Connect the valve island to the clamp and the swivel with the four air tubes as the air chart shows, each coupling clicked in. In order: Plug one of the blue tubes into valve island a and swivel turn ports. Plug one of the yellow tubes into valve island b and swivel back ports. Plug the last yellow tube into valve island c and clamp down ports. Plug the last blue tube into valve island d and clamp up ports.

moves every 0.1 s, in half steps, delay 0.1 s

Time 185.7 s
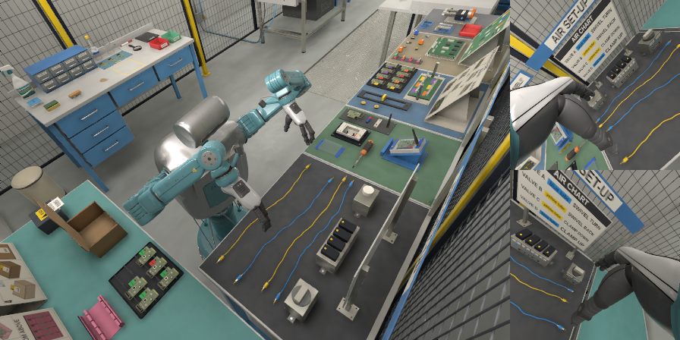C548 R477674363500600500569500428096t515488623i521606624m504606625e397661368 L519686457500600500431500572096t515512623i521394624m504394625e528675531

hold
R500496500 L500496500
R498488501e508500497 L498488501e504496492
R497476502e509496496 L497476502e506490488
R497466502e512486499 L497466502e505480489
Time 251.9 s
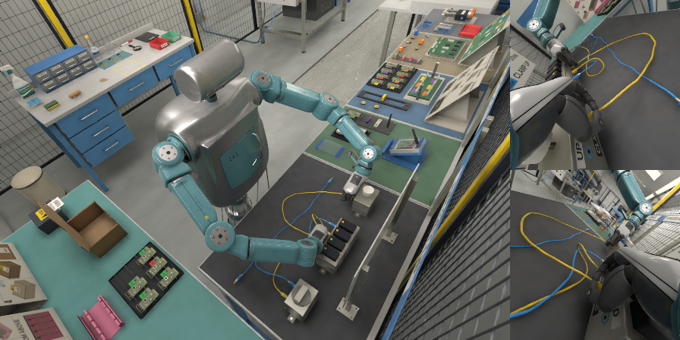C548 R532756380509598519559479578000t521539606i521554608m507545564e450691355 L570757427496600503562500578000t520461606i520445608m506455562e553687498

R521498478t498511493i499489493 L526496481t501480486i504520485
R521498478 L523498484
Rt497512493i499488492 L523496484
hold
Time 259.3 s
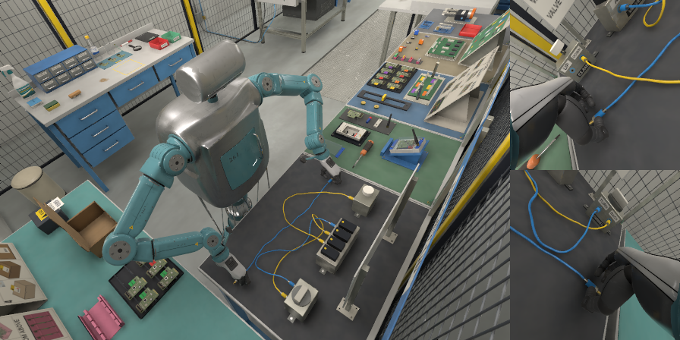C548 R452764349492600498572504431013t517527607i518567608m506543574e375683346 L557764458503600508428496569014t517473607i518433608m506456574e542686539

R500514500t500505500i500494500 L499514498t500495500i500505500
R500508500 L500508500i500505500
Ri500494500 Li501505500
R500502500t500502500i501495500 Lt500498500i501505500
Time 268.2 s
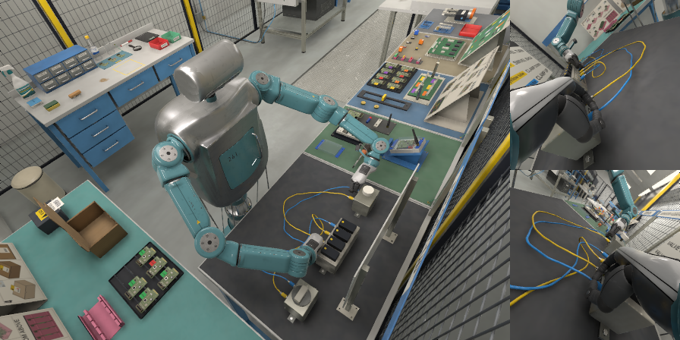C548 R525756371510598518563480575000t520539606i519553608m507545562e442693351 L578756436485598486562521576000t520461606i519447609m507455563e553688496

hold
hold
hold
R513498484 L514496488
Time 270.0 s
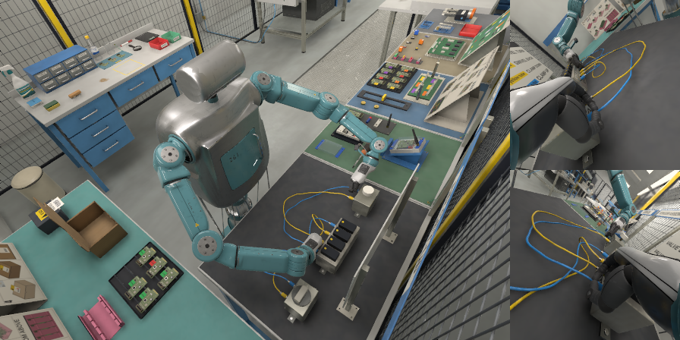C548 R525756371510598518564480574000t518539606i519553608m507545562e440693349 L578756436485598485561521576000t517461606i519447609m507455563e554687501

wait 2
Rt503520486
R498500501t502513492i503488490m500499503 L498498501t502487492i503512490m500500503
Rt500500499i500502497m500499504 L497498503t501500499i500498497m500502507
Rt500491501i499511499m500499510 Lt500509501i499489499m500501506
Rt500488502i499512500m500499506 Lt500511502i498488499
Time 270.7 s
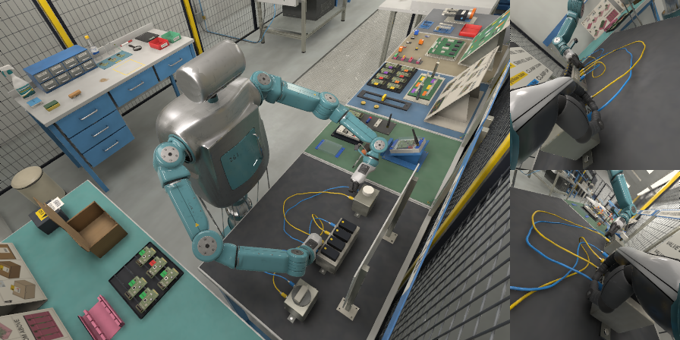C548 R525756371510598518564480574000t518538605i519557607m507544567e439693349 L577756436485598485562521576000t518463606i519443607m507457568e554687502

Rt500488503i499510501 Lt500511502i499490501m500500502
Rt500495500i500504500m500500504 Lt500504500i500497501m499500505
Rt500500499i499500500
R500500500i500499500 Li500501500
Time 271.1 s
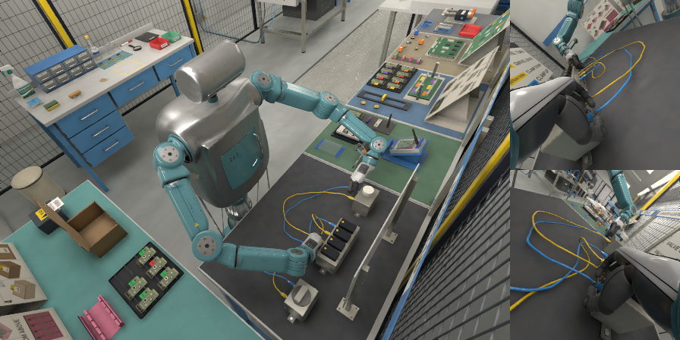C548 R525756371510598518564480574012t518527607i518566607m507543573e439693349 L577756436485598485562521576011t517472607i518434608m506457572e554687502

L502500499
R502498499 Lm500500501
R498494501 L498494501
R493486501 L498486507
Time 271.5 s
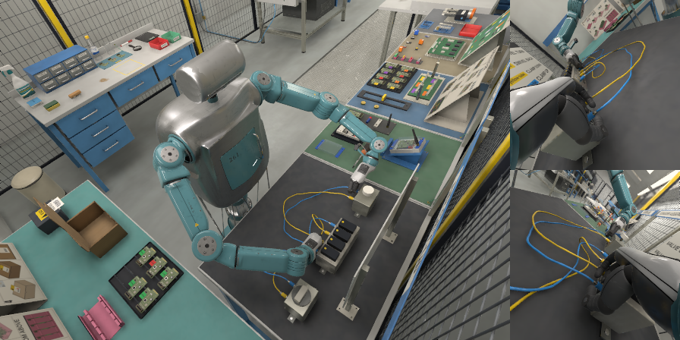C548 R525756371510598518564480574011t518529606i518565608m507543574e439693349 L577756436485598485562521576011t518471607i518435608m506457574e554687502

R480474498500502500500 L494474515502498499500
R468464493498506501500 L490466519502494499500
R448462481497512503500 L485462526504488499500
R429464468497516505500 L482462528506484498500
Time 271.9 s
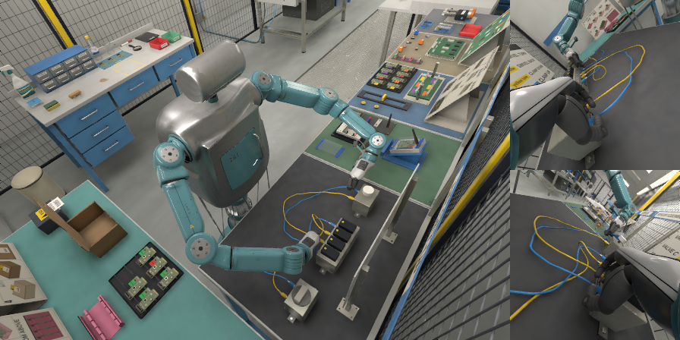C548 R520750370510598516567481572011t518529606i518565608m507543575e430690343 L576751439487598486559519578011t518471607i518435608m506457574e554683513

R412468451495522507500 L479466531507478496500
R405472442494526508500e395452465 L477472532509472495500
R399474438492526509500 L477474532511470494500
R399472438492526509500 L479472531511470494500
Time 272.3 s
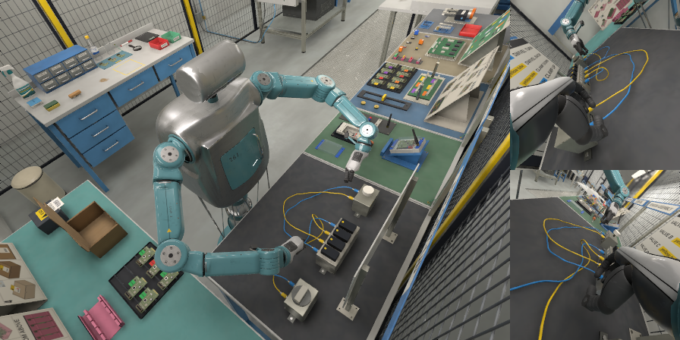C548 R499743358508599509580488559011t518529606i518565608m507543575e409681336 L571743447493599491543511590011t518471607i518435608m506457574e552676528

R398474437492528509500 L479472531509472495500
R401476437492528509500 L477474529509472495500
R411476444494524508500 L481474527507474496500
R426480452494520508500 L484478521507478496500
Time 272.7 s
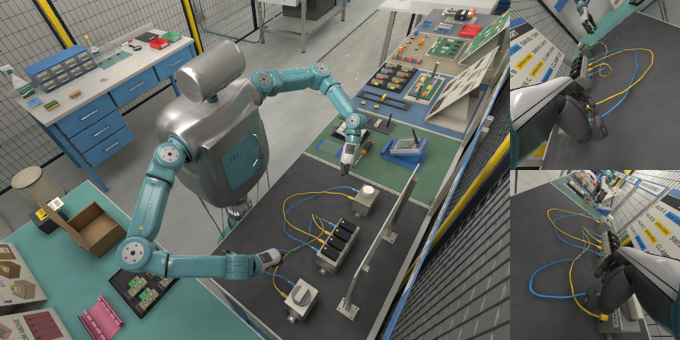C548 R481738346504600503590496544011t518529606i518565608m507543575e388671336 L567738452498600497526504596011t518471607i518435608m506457574e549669539

R448488465497514505500 L490486516506484498500
R469492479498510504500 L495492509504490499500
R487496490
hold
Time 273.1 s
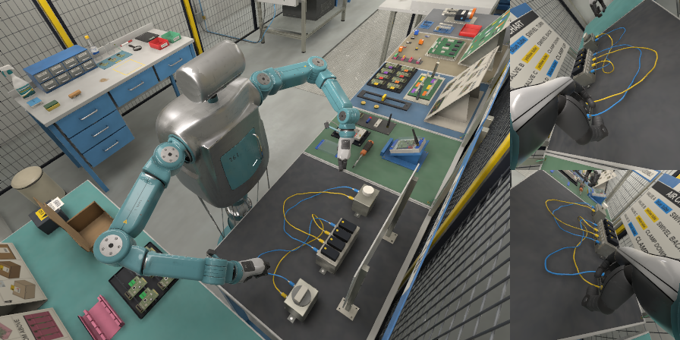C548 R471736339500600500594500535011t518529606i518565608m507543575e382666338 L566735456500600500516500599011t518471607i518435608m506457574e548666542

hold
R500500500
hold
hold
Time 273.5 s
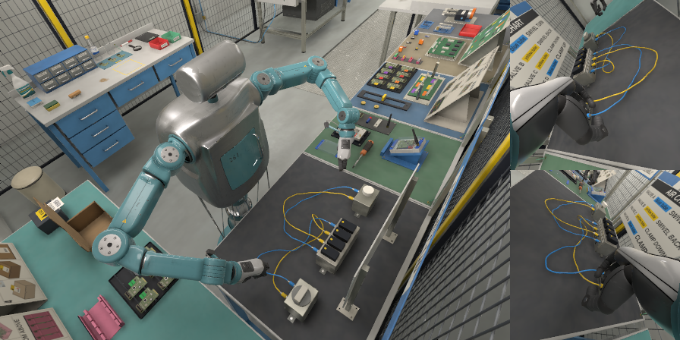C548 R471736339500600500594500535011t518529606i518565608m507543575e382666338 L566735456500600500516500599011t518471607i518435608m506457574e548666542

hold
hold
hold
hold
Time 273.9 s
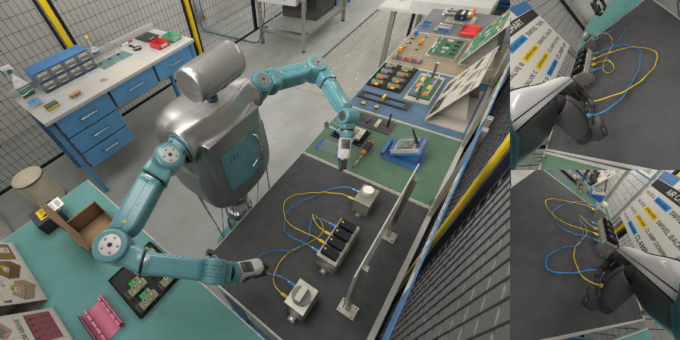C548 R471736339500600500594500535011t518529606i518565608m507543575e382666338 L566735456500600500516500599011t518471607i518435608m506457574e548666542

done
